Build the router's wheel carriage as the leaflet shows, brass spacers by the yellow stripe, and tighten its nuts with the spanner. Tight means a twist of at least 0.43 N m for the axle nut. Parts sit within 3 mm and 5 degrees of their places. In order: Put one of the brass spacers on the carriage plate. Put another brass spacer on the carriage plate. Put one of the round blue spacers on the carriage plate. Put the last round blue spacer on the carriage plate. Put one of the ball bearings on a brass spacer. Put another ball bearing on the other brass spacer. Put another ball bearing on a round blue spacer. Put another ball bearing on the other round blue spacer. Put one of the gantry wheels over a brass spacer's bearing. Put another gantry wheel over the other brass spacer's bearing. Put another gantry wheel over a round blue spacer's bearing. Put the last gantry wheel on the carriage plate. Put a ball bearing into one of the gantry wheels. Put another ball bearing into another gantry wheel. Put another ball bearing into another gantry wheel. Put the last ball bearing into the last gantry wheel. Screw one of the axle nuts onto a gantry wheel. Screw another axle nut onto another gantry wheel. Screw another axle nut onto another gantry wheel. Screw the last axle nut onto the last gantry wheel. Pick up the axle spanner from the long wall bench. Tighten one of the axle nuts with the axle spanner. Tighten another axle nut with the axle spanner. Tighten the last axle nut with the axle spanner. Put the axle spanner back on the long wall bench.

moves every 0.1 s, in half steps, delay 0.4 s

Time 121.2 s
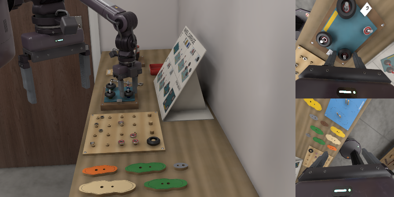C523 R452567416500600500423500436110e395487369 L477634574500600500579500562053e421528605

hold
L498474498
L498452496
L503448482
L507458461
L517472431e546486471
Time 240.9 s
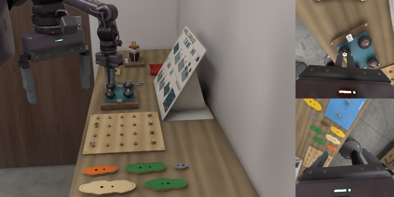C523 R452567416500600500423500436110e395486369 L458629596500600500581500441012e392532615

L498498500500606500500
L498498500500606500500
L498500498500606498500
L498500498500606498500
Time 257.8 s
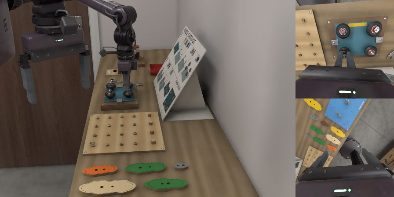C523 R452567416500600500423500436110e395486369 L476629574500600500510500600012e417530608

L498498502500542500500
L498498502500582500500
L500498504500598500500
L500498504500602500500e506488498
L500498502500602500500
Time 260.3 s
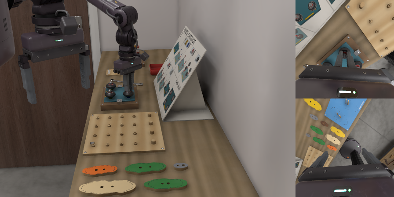C523 R452567416500600500423500436110e395485369 L478629573500600500424500435012e421523605

hold
hold
hold
hold
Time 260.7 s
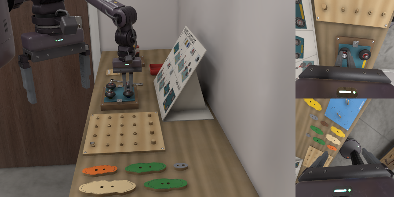C523 R452567416500600500423500436110e394486369 L477629573500600500400500500012e421524605

L500498498
hold
hold
hold
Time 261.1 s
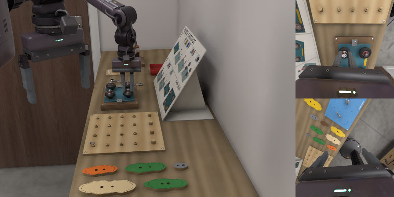C523 R452567416500600500423500436110e395486369 L477629573500600500400500503019e421524606

hold
L496498504500456500500
L499498508500412500500
L498498506502396500500
L498498502502394500500
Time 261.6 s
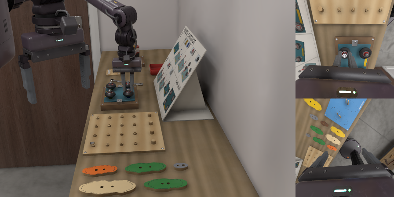C523 R452567416500600500423500436110e395486369 L477629573500600500400500503019e421524605

L498498500500392498500e500504498
L498498498500394498500
L498498498500394500500
L496500500500394500500
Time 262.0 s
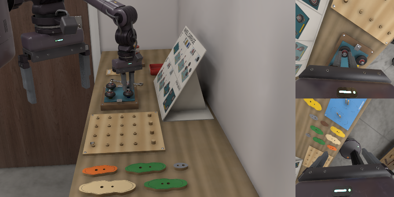C523 R452567416500600500423500436110e395486369 L477629574500600500417500444019e420526606

L498498500500394500500
L498498498500394500500e504504498
L498498498500394500500
L498498498500394500500
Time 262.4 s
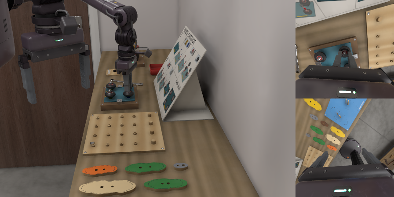C523 R452567416500600500423500436110e395486369 L477629574500600500483500401019e419527606

L496500500500394500500
L498498500500394498500
L498498500500394500500e506502498
L498498498500394500500
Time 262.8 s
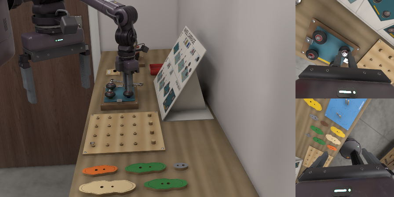C523 R452567416500600500423500436110e395485369 L477629574500600500559500420019e419529607

L500498498500394500500
L498498498500394500500
L498498498500394500500
L496498500500394500500e504504498
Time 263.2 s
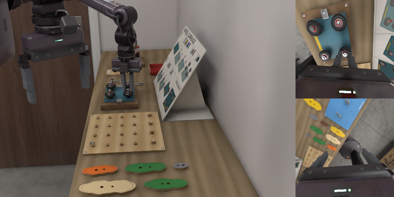C523 R452567416500600500423500436110e395486369 L477629574500600500599500487019e418530607

L498498500500394500500
L498498498500394500500
L498500498500394500500
L498500500500394500500e504504498
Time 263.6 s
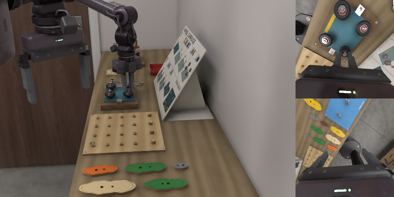C523 R452567416500600500423500436110e395486369 L477629574500600500578500563019e417532607

L498498500500394500500
L498496498500400500491
L498498498500438500500
L498500500
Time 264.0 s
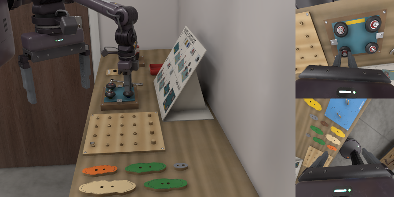C523 R452567416500600500423500436110e395485369 L477629574500600500509500600019e417533607

hold
hold
hold
L498498500500544500500
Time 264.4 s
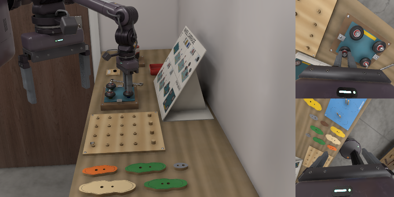C523 R452567416500600500423500436110e395486369 L477629574500600500453500588013e417534607

L498498500500588500500
L498498500500604500500e506492498
L498498500500606498500
L498498500500606500500
L498498500500606500500e506492498
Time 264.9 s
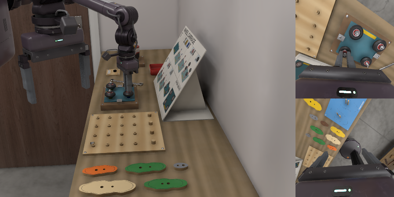C523 R452567416500600500423500436110e395486369 L477629574500600500465500594012e417534607

L498498500500608500500
L498498500502608500500
L498498500502606500500
L498498500500606500500e506488498
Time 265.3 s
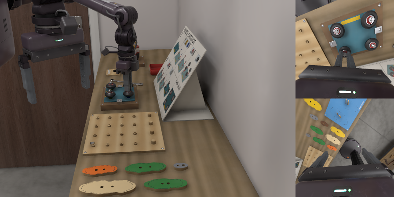C523 R452567416500600500423500436110e395485369 L477629574500600500542500591012e417533607

L498498500500606500500
L498498500500606500500
L498498500500606500500
L498498500500606498500
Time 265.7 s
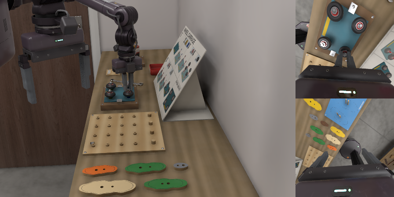C523 R452567416500600500423500436110e395486369 L477629574500600500595500532012e418531607

L498498500500606498500
L498498500500606500500e510492495
L496498500500606500500
L496498500500606500500
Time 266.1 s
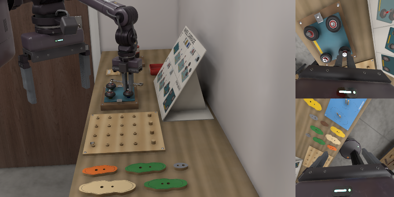C523 R452567416500600500423500436110e395486369 L477629574500600500588500453012e418530607

L496498500502606500500
L496498500502606500500e510490495
L498498500500606500500
L498498500500606500500
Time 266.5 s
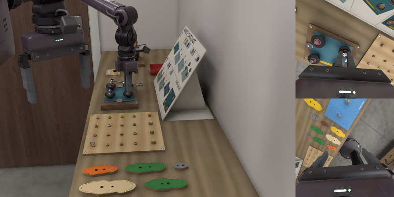C523 R452567416500600500423500436110e395485369 L477629574500600500528500404012e419528607

L498498500500606500500e508488495
L498498500500606500500
L498498500500606500500
L498498500500600500507
